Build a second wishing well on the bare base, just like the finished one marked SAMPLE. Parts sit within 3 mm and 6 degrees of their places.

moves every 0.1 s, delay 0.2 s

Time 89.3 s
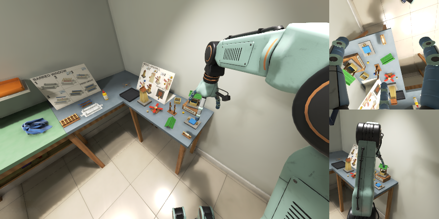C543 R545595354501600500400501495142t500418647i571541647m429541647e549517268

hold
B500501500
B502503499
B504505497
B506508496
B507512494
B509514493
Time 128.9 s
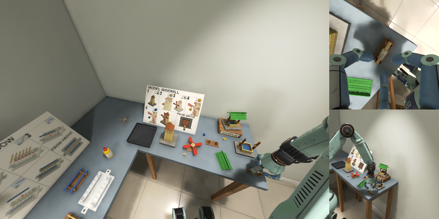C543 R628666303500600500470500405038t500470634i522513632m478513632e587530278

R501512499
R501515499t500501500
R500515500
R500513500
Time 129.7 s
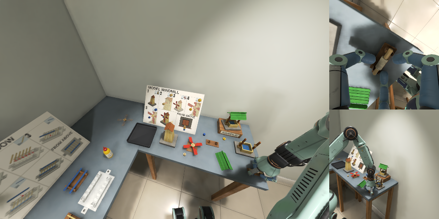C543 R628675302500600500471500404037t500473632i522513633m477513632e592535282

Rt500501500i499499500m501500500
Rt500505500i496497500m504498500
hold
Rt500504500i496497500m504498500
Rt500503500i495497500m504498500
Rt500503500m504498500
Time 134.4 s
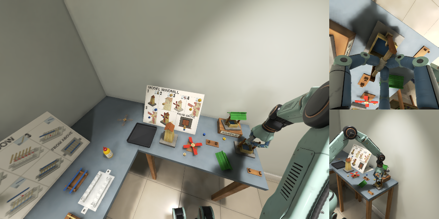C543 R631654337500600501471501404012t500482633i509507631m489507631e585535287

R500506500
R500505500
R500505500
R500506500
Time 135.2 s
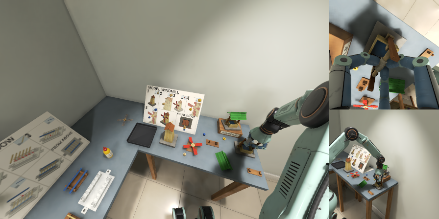C543 R631659336500600500471500404012t500482633i509507631m489507631e586537289

R500504500
R500502500
hold
hold
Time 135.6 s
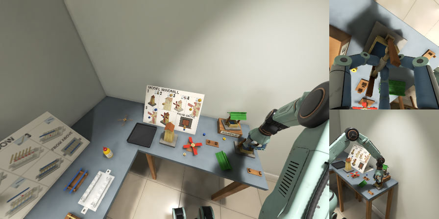C543 R631660336500600501471501404012t500482632i509507631m489507631e586538289

Rt500502499i499498499
Rt500501500i500499500m500499500
Rt500499500i501501500m499501500
Rt500497500i503502500m497502500
Rt500494500i506503500m494503500
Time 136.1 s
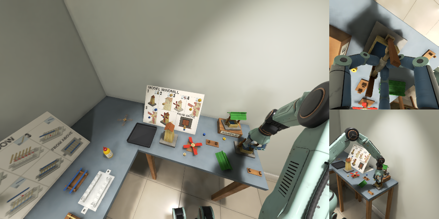C543 R631660336500600501471501404013t500481633i509507631m489508631e586538289

Ri510504501m493503501
Rt500499500i508502501
Ri505501501
R500498500t500502500m498500501
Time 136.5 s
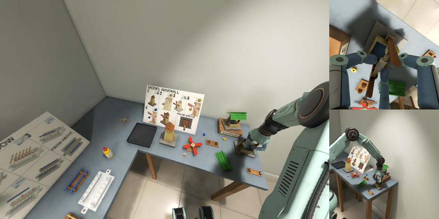C543 R630661336500600501471501404028t500476633i518511632m483511632e586538289

R500490500
R500481500500499500500
R498471498500495500500
R494465495500489500500
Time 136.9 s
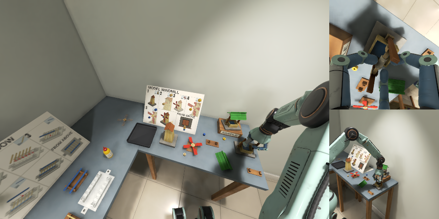C543 R630656336500600501472501404028t500478633i519511632m481511632e585536288

R487470489500482500500
R481480483500475500500
R478491481500471500500
R477497481500470500500
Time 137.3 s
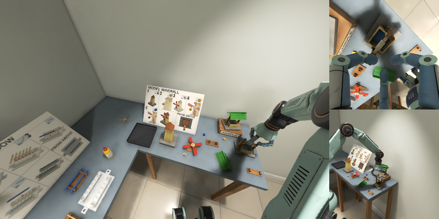C543 R625644332501600501498501400028t500478633i519511632m481511632e578528280

R478500481499469500500
R478501482499468500500
R478501483500468500500
R478502485500469501500
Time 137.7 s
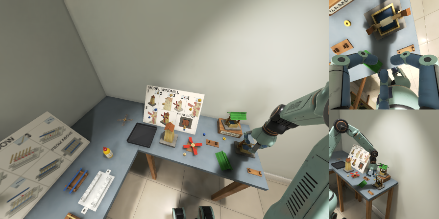C543 R615643323501600501544500410028t500478633i519511632m481511632e572522274

R477504486500468501500
R476506489500468500500
R475508493500469500500
R475511497500469500500
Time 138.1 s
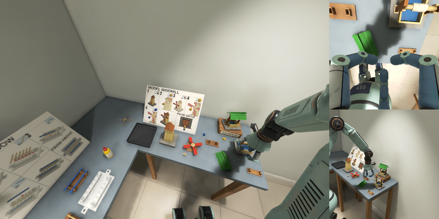C543 R605645318500600501580500440028t500478633i519511632m481511632e567519270

R476516502500470500500
R478521506500470501500
R482525506500474501500
R488525504500480500500
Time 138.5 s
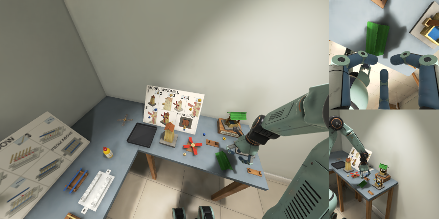C543 R595652318500600501599500483028t500478633i519511632m481511632e565520273

R493522502500488500500
R497517501500495501500
R499509500
R500502500501500500500
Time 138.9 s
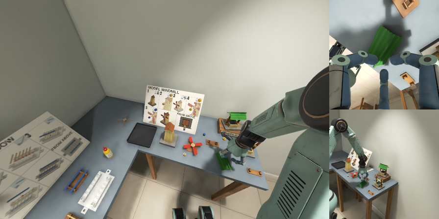C543 R591662319499600500600501504028t500478633i519511632m481511632e567524280

hold
hold
R500506500500500499500
R500512500
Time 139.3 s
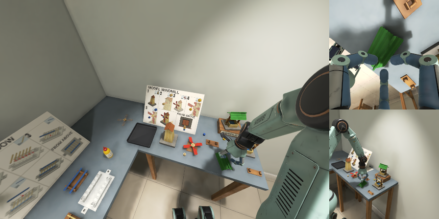C543 R591662319499600501600501504028t500478633i519511632m481511632e567524280

R500515500
R500514500
R500512500499500500500
R500509500
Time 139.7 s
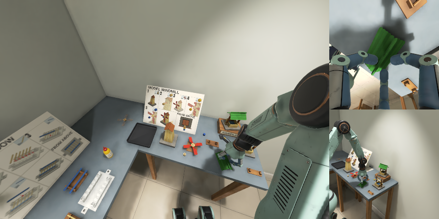C543 R591668319500600501600500504028t500478633i519511632m481511632e569528284

R500505500
hold
hold
R500500500t500505500i496498501m504498501
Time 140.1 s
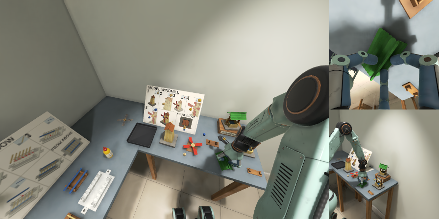C543 R591670319500600500600500504028t500478633i519511632m481511632e569529286

hold
Rt500505500i496498500m504498500
Rt500504500i495497500m505497500
Rt500504500i495497500m505497500
Rt500504500m505497500
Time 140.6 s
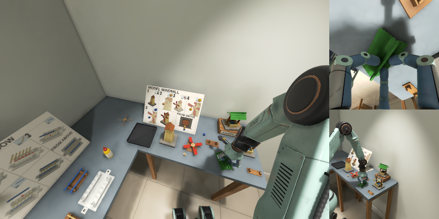C543 R591670319500600500600500504019t500483633i515509633m485509633e569529286

Rt500504500i495497500m505497500
Rt500505500i495497500m505497500
Rt500499499m505497499
Rt500499499i495497499m505496499
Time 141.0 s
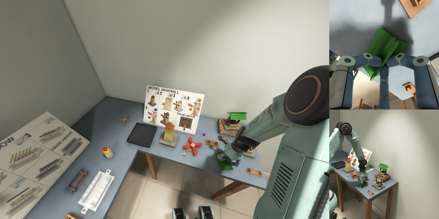C543 R591670319500600500600500504008t500487633i510506633m490506633e569529286

Rt500503498i498498498m502498498
Rt500506497i496498496m503497496
Rt500508496i494496494m506496494
R500500500t500508496i493496495
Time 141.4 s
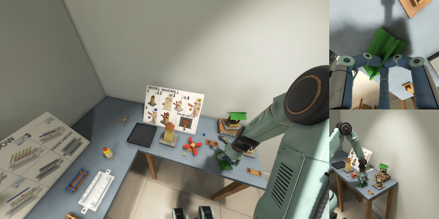C543 R591670319500600500600500504004t500487633i507504633m493504633e569529286

R500494500i493496495m507496495
R500487500500499500500
R501478499500496500500m507495494
R504471499500492500500t500506496
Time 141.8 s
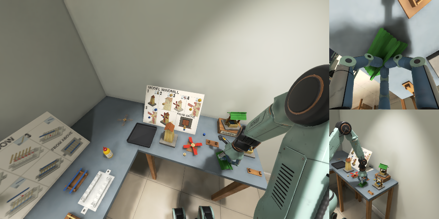C543 R591666319500600500600500505003t500489633i507505633m493505633e569527284

R510465497500485500500
R516460496500479500500
R520460496500476500500
R523462497500474500500
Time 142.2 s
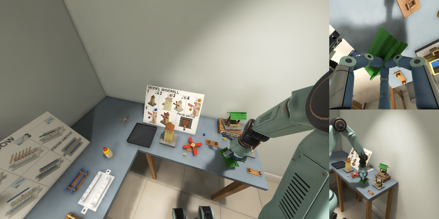C543 R596650318500600501595499530003t500489633i507505633m493505633e565520273

R526467502500472500500
R530472509500471500500
R532480516500472500500
R533487522500472499500
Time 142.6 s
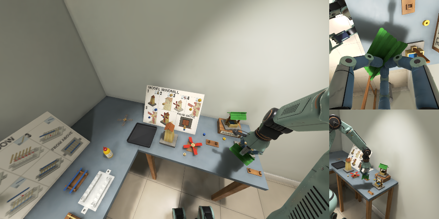C543 R606638319500600501578499562003t500489633i507505633m493505633e565517267

R533494527500473499500
R533499530500474500500
R532503530500478500500
R529507528500482499500
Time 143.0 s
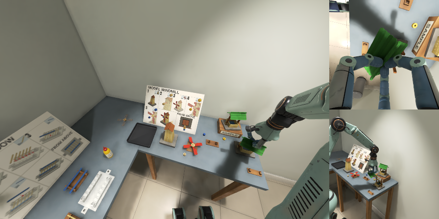C543 R621634330500600501547500589003t500489633i507505633m493505633e573523275

R521511520500488499500
R512513511501495499500
R504509504
R501502501501500500500
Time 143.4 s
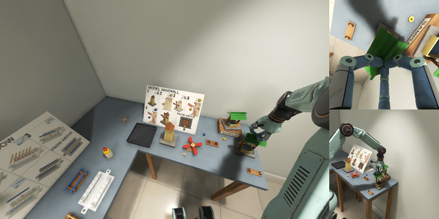C543 R630638339500600500529500596003t500489633i507505633m493505633e581530283

R500500500
hold
hold
R500501499500500499500
R500503498
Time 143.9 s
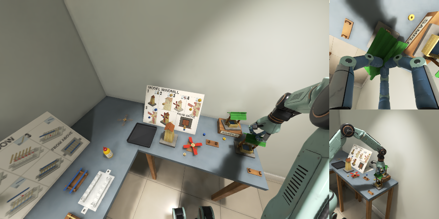C543 R631639339500600501529499596003t500489633i507505633m493505633e581531283

R500504498500499499500
R500505499
R500505500
R500505500501500499500
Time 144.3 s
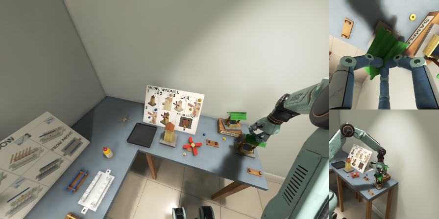C543 R631640339501600501528499596003t500489633i507505633m493505633e581531283

R500505500501499498500
R499505500
R499505500500499499500
R500505499
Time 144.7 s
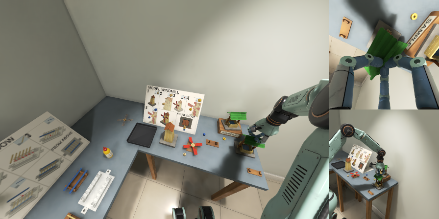C543 R631643339503600502527497596003t500489633i507505633m493505633e581531284

R500505499500500499500
R500504500
hold
R500501500
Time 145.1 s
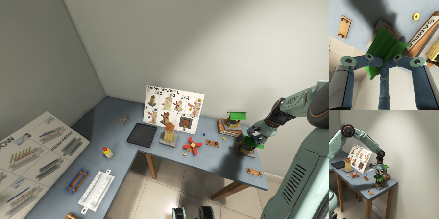C543 R631645338504600502527497596003t500489633i507505633m493505633e581531284

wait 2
Rt500503498i497497497m504497497
Rt500501500i499500500m501500500
Rt500498500i502501500m498501500
Rt500496500i504502500m496502500
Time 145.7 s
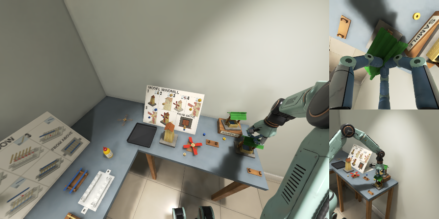C543 R631645339504600502527497596003t500488633i507505633m493505633e581531284

Rt500489500i511506500m489506500
Rt500479500i522511500m478512500
Rt500482502i519510502m481510502
hold
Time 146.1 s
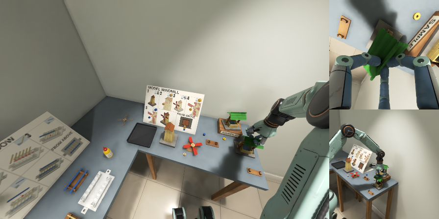C543 R631645338504600502527497596026t500477633i517511633m483510633e581531284

hold
hold
R500495500
R500487500
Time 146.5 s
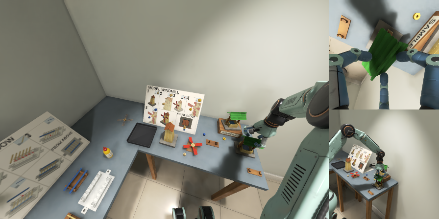C543 R631645338504600502527497596052t500466635i529517634m471517634e581531284

R498477498
R495466493t500501500
R488464482
R478472469
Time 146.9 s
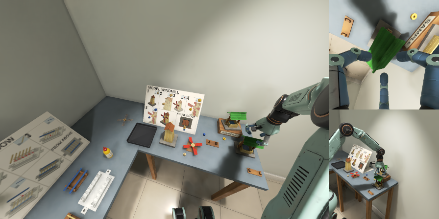C543 R629633336504600502527497596052t500466635i530517634m471517634e578527280

R473480462
R473486462
R478491468
R485495477
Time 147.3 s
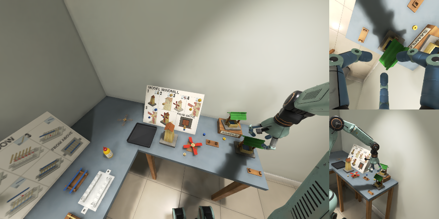C543 R620626323505600503527496596052t500467635i530517634m471517634e566517266

R491498487
hold
hold
hold
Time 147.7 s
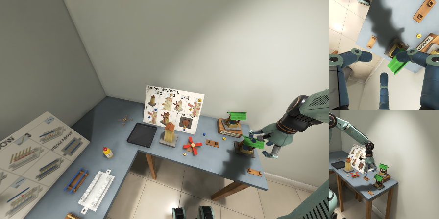C543 R615624316504600502527497596052t500467635i530517634m471517634e562515260

hold
hold
hold
hold
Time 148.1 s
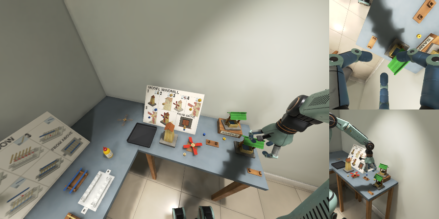C543 R615624316504600502527497596052t500467635i530517634m471517634e562515261

hold
hold
hold
hold
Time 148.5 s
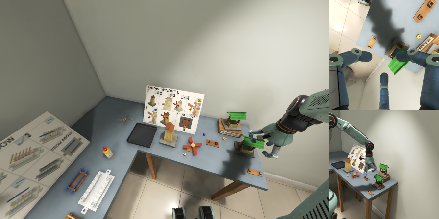C543 R615624316504600502527497596052t500467635i530517634m471517634e562515261

hold
hold
hold
hold
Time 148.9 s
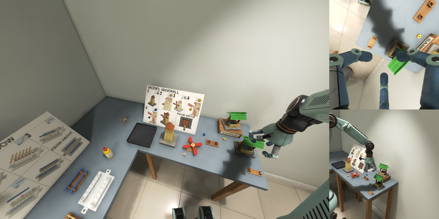C543 R615624316504600502527497596052t500467635i530517634m471517634e562515261

done
